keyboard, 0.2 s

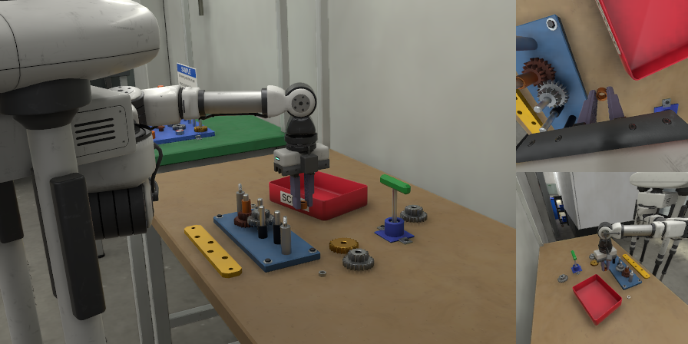R 74 457 1231, 0 100 0, 92 0 40, 18. Base. Camera 1340, -2 30 95, 100 5 0

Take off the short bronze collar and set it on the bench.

> d1 f27 x9
